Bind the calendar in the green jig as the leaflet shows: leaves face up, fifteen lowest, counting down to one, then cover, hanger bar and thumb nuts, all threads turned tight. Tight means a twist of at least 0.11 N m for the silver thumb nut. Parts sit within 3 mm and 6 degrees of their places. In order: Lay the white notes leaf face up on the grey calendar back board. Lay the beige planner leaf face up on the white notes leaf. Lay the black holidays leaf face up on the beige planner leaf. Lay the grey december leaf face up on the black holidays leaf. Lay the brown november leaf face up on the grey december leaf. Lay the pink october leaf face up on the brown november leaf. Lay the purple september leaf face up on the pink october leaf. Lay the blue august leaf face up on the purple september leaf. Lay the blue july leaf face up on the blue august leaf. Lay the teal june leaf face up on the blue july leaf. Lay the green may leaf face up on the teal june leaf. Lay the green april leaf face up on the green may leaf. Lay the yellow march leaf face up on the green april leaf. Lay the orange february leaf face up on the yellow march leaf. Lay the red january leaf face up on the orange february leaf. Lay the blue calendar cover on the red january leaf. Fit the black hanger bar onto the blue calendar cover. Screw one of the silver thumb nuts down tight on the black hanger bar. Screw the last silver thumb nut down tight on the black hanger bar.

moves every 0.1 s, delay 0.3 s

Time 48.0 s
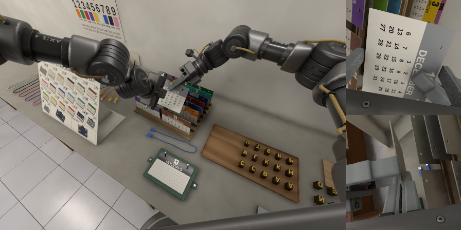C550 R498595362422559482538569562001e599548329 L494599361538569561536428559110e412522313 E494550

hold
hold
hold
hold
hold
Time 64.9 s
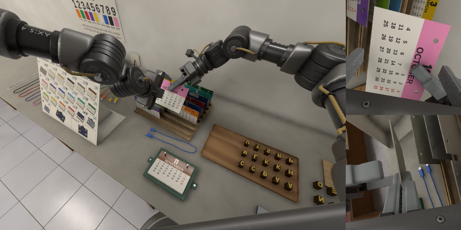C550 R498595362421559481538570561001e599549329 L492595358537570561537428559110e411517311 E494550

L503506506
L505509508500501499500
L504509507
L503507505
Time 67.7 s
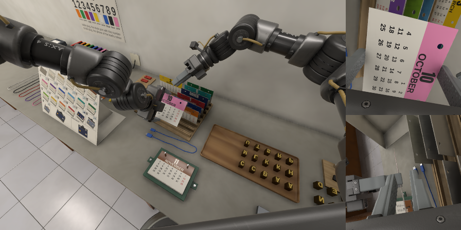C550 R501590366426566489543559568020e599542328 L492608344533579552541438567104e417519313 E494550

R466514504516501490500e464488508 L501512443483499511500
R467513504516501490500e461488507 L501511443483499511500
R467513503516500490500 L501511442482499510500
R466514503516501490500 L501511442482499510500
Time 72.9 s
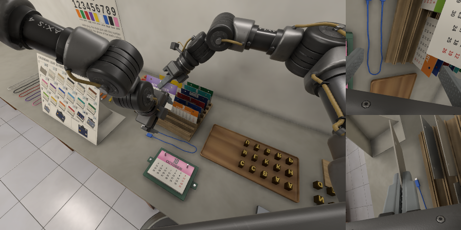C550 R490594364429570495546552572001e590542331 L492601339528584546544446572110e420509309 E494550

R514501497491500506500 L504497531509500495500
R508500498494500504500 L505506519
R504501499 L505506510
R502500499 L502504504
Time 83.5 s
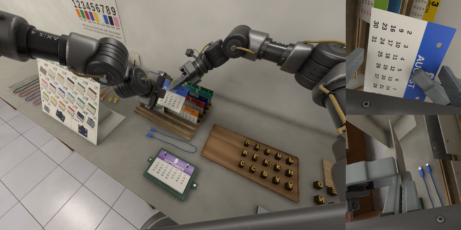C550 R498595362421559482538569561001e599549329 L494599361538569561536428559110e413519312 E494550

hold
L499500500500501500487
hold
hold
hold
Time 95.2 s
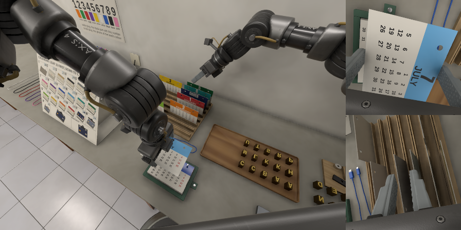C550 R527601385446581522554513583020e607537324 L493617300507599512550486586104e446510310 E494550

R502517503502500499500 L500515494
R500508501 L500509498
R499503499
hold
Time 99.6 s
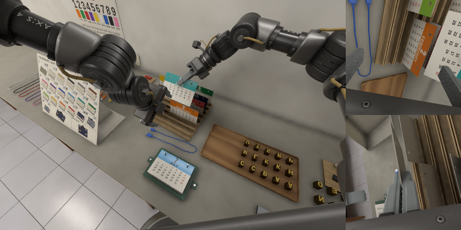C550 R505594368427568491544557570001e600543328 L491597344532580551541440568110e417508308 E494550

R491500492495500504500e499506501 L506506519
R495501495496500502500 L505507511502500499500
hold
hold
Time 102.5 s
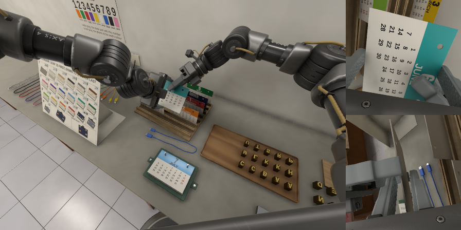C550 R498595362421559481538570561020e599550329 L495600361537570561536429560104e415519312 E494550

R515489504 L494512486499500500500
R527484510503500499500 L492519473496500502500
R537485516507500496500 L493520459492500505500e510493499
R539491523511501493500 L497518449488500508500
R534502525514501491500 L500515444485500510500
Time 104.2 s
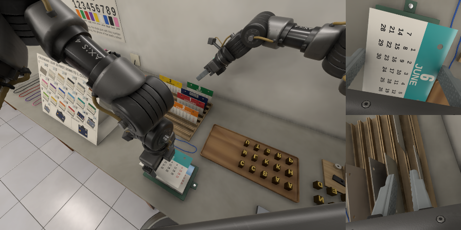C550 R535604395449582528554505584020e606537325 L493620293503600505550494587104e449511311 E494550

R499508500 L499509498
hold
hold
hold
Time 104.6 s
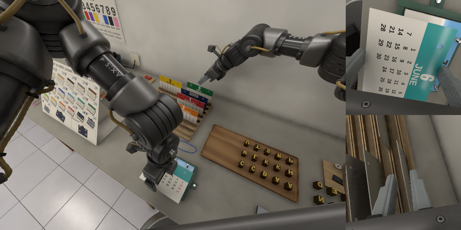C550 R536611397452582531555500584020e606541325 L493626288500600500550500587104e453517312 E494550

R500500500
R500501500 L500500502
R500508500 L503502509
R500516500501500499500 L507504518
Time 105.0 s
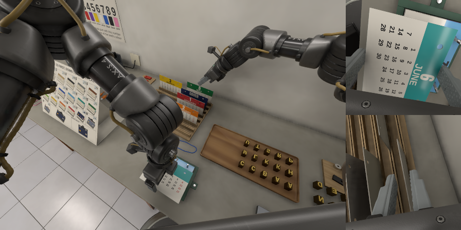C550 R536611397452582531555500584020e606541325 L493627288500600500550500587104e453517313 E494550

R500524500 L509505522
R499527500 L508506521
R500524500 L505506514
R500517500 L503507507
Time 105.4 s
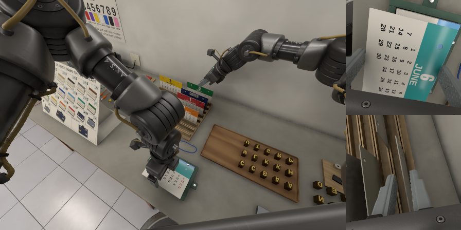C550 R536617397452582532554499584020e605544326 L495628294500600500550500587104e452519313 E494550

R500509500 L501507502
R500505499500501500480 L501507501
R500502500 L500506500
R500502500 L500507500
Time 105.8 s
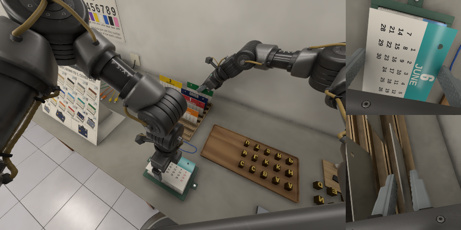C550 R536624397452582532554499584020e605549326 L497631298500600500550500587104e452522314 E494550

L500509499
L500511499
L500512500
L500511501
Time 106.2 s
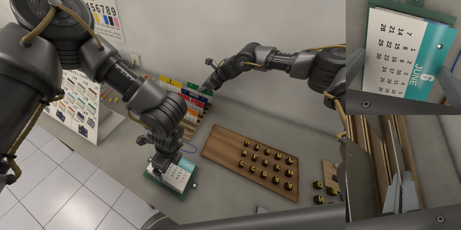C550 R536625397453582532555499583001e605549326 L497633298500600500550500587104e453524315 E494550

R500500500500500500500 L500508500e495514505
R500499500 L500504500500500499510e493513504
R500494500e500493500 Le494508503
R500486500 L499499500500500500500
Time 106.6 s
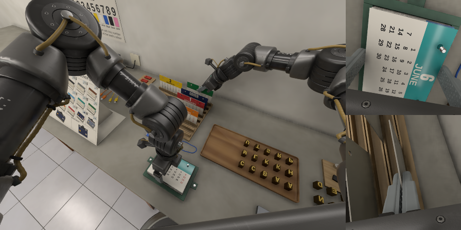C550 R536625397453582532555499584001e605549326 L497638298500600500550500587104e453529316 E494550

R500470500 L500499499
R500459499
R499451500
R499451499 L500498500
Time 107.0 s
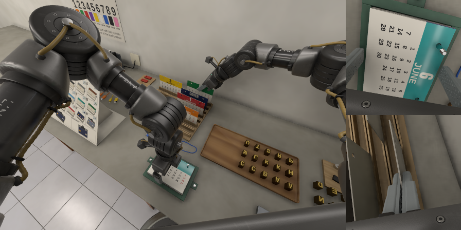C550 R536620397453582532555499584001e605545326 L497638298500600500550500587110e452531317 E494550

R497451498499500500500 L499491500
R494455495497500501500 L499480501
R485468487493499504500 L499466508503500498500
R477483479489499507500 L498456518507500496500
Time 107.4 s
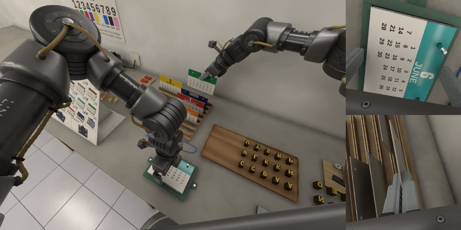C550 R536601397453582532555499583001e606535324 L497637298500600500550500587110e452530317 E494550

R473496475486499509500 L495457532512500493500
R471501474485499509500 L494464544515500491500
R471504474486499509500 L494470550517501490500e465479493
R470504474486499509500 L494470551518501490500e464483493
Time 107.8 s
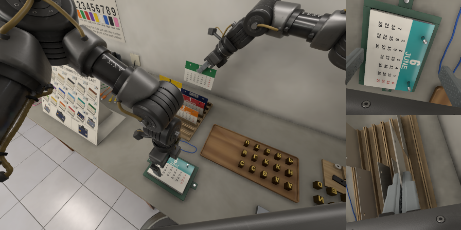C550 R528592390446581521554514583001e604531325 L496622305505600508550490586110e444518314 E494550

R471503474486500510500 L493469550518501490500e464487492
R472502474485500509500 L494469549518501489500e461494494
R472502474486499509500 L493469550518501489500e462497494
R471502474486499509500 L493468550518500489500
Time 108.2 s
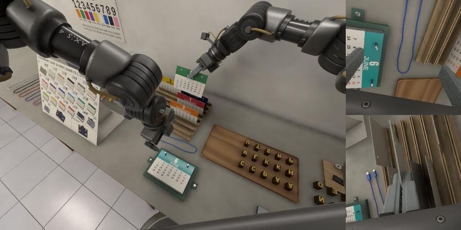C550 R517593380436577506550536579001e602536326 L494610324519593531547464580110e431511311 E494550

R471503475486499510500 L493469550518500490500
R473502476486499509500 L495472549517501490500
R477501479488499508500 L499485542513501492500
R482500484491499506500 L503498532508500495500
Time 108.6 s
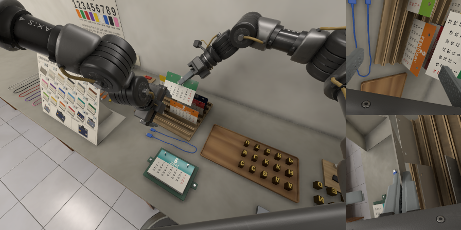C550 R506595370427568491544556570001e600543328 L491597343531580551541440568110e416511309 E494550

R489501490494500504500 L506506519504500498500
R495500494 L506506510e505506504
R499500497499500501500 L504503503
hold
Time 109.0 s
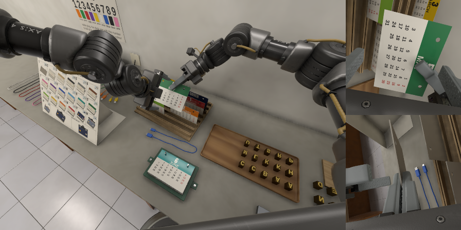C550 R499595363422560482538569562001e599549329 L492595357537570561537429560110e410518310 E494550

hold
hold
hold
L503505503
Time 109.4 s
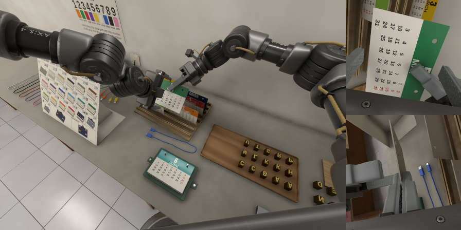C550 R498595362421559481538569561001e598550329 L492595358537570561537428559110e411518311 E494550

L505509506500500499500
L505511507
L503508507
L502504505
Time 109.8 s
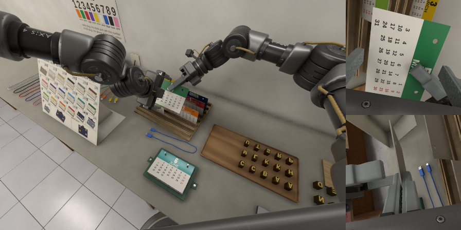C550 R498595362421559481538569561001e598550329 L493597359538570561536428559110e411520312 E494550

L502502502
hold
hold
L500500500500500500487
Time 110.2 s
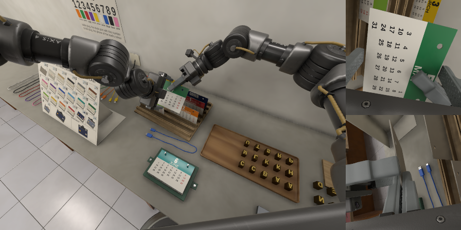C550 R498595362422559481538569561001e599550329 L494599361538569561536428559110e412522313 E494550

hold
hold
hold
hold
hold
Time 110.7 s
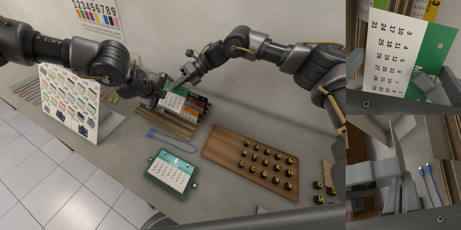C550 R498595362422559481538569561001e599550329 L494599361538569561536428559105e412522313 E494550

hold
L500500500500500500504
R500500500500500500519
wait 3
R501498500 L499501498
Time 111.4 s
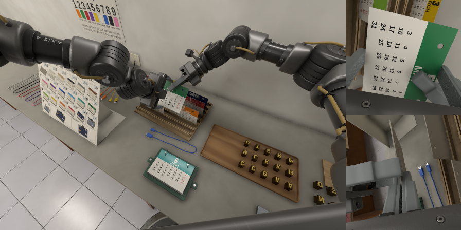C550 R498595362422559481538569561011e598550329 L494600361538569561536428559104e412522313 E494550

R509492502 L496508491
R517486505501500500500 L492516481498500501500
R517485509505500497500 L492521466494499504500e507498501
R509486515511501494500 L494523451488500508500e519486500
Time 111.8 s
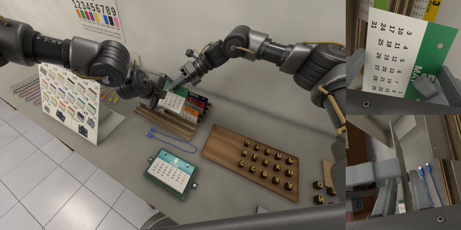C550 R499594362422559481538569561020e599549329 L494600360538569561536428559104e412523313 E494550

R493497513514501491500 L499516445486500509500
R479508510515501490500e479482506 L501513443483499510500
R471514509516501490500e471488508 L501512443483499511500
R469514510516501490500e469489508 L500512443483499511500
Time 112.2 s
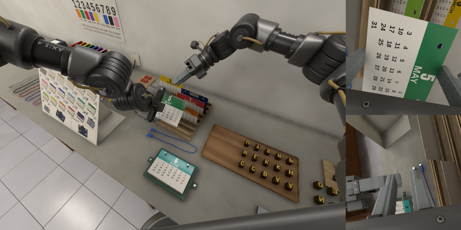C550 R502590367426566489542559568020e599542328 L492608344533579552540438568104e416520313 E494550

R469514510516501490500 L501512443483500511500
R470513509516501490500 L501511443483500510500
R470513509516501490500 L501511442483499510500
R471513510516501490500 L500511442483499510500e534496497
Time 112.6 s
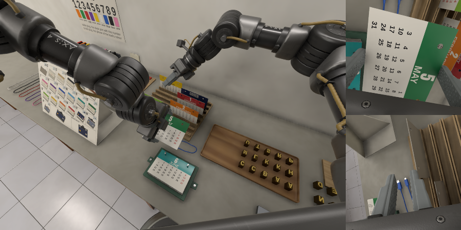C550 R491595371435576505550538578020e587538331 L492613322520592534547461579104e430513312 E494550

R471517510516501490500 L501514443483499511500
R473522509516501490500 L502516446483500510500
R480525507512500493500 L502520459487500507500
R488525504506500496500 L500521476492500504500
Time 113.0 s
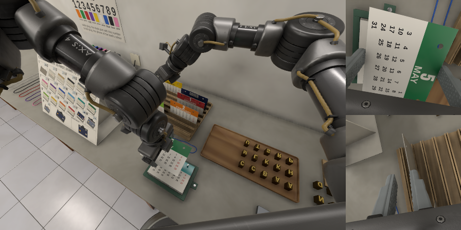C550 R480601375446581522554513583020e573535333 L493617300507599513549485586104e443512312 E494550

R496520502 L499518490
R499513500501501500500 L500512496499500501500
R501505500 L501506499
R500501499
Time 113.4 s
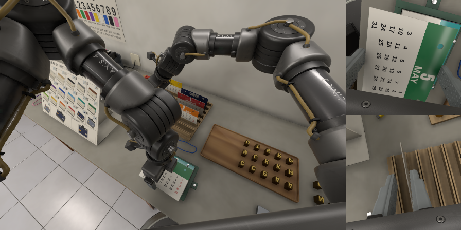C550 R474610377452582530554501584020e564539334 L493625289500600500550500587104e450519314 E494550

hold
hold
hold
R500508501499500500500 L504501509
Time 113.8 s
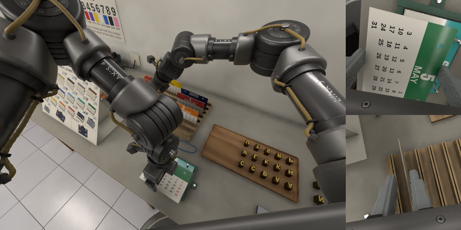C550 R474611377452582532555500584020e564540334 L493627289500600500550500587104e451521314 E494550

R500517501498499500500 L507503518
R500526501 L509505523
R500528501 L508506521500499499500
R500524500 L506507514
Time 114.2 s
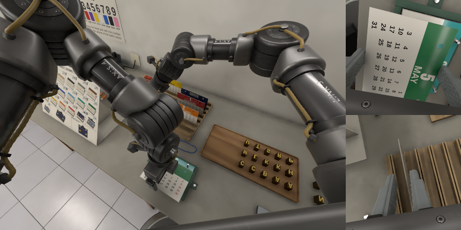C550 R474614377452582531555501584020e563542335 L494627292500600500550500587104e451521315 E494550

R500517499 L503507507
R500509499 L501507502e504503500
R500505500500500500480 L500506500
L500506500
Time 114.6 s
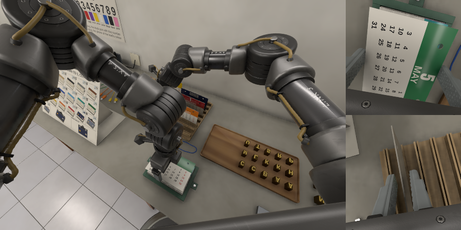C550 R474624377452582530554502584020e563548335 L497630298501600500549500587104e450524315 E494550

R500502500 L500507500
L500509500
L500510499
L500511499
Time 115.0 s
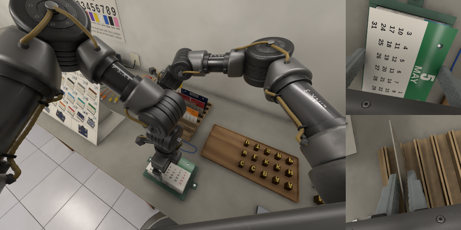C550 R474625377452582530554502584001e563549335 L497632298501600500549500587104e451526316 E494550

L500510500
L500507500
R500499500 L500504501500500500510
R500494500
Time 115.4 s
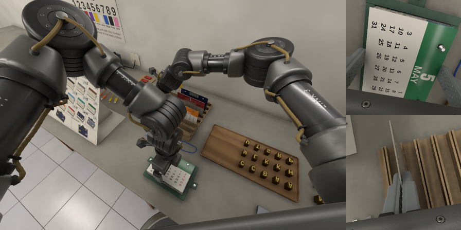C550 R474625377452582530554502584001e563549335 L497636298501600500549500587104e452529317 E494550

R500486500 L500500500
R500472500
R500460500
R500453499
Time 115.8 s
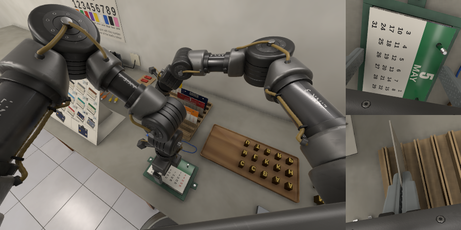C550 R474623377452582529554502584001e563548335 L497638298500600500549500587110e452530317 E494550

R500452499e501467496 L500498500
R500452500500500501500e502467495 L500491500
R502455498498500501500 L500480501
R508467494494500504500 L499466508503500498500
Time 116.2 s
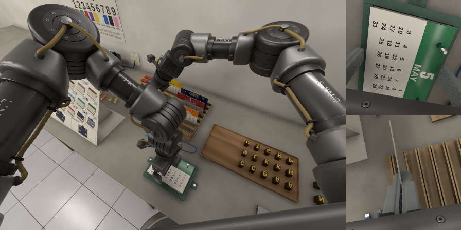C550 R474606377451582530554502584001e564537334 L497637298500600500549500587110e452530317 E494550

R514480491489500507500 L498456518506500496500
R518494489487500508500 L496458532511501494500
R518500489486499509500 L495465543515501492500e469471491
R518503489486499509500 L494470549517501490500e466478492
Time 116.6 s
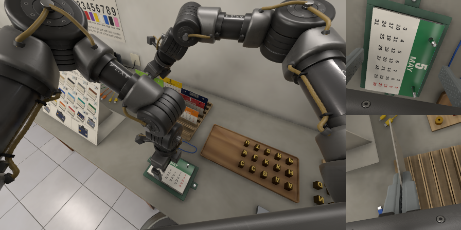C550 R477593375448582524554510583001e569530333 L497626301503600504549495587110e447521315 E494550

R518504489486499509500 L493470551518501489500e465483492
R517502489486499509500 L493469551518501489500
R518503488486499509500 L493469550518500490500
R518502489486499509500 L493469550518500490500
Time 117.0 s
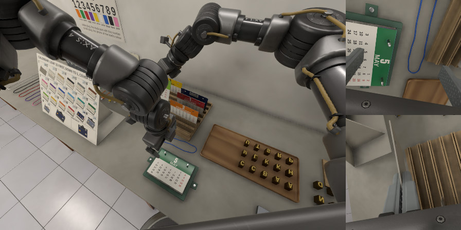C550 R484593371438578509551532580001e581535332 L494612319516596525548471583110e434511311 E494550

R518503489486499509500 L494469550518501489500
R519503489486500509500 L494469551519501489500e462507495
R518502489486500509500 L494472549518501490500e466510496
R514501490489499507500 L499485541513500493500e479514501
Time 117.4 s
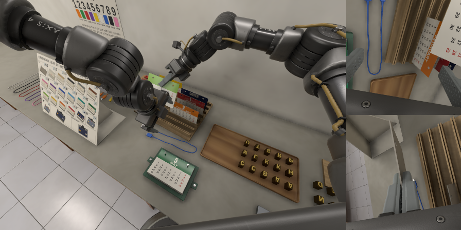C550 R491594367429570494545552572001e590542331 L492600338528584546543446572110e419510309 E494550

R511500493491499505500 L504498531508500495500e491519506
R507501496494499503500 L506506520
R505502498496500502500 L504507511
hold
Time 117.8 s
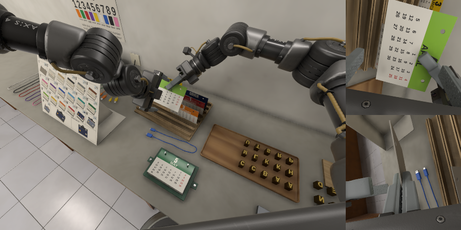C550 R497594363422561484539567563001e598548329 L491594355537571560537429560110e410515309 E494550

L501501499
hold
hold
hold
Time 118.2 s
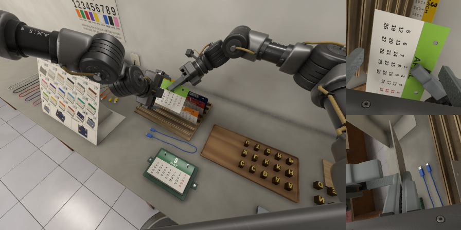C550 R498595362421559481538570561001e599550329 L492595358537570561536428560110e411518310 E494550

L503505504
L505509508500501500500
L506510509
L504508507
L502504504
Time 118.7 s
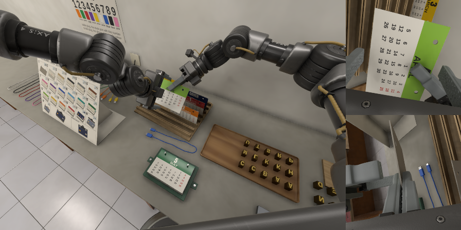C550 R498595362421559481538570561001e599550329 L493596359538570561536428560110e412519312 E494550

R500499499 L501502501
hold
hold
L500500500500500500487
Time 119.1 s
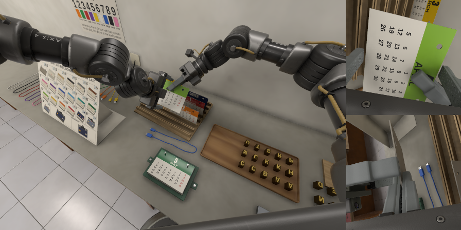C550 R498595362421559481538570561001e598550329 L494599361538570561537428559110e412522312 E494550

hold
hold
L500500500
hold
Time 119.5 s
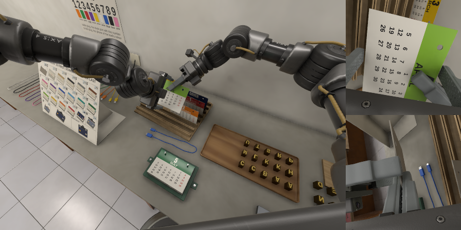C550 R498595362421559481538570561001e599550329 L494599361538570561537428559105e412522313 E494550

hold
R500500500500500500519 L500500500500500500504
hold
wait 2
R501498500 L499501498
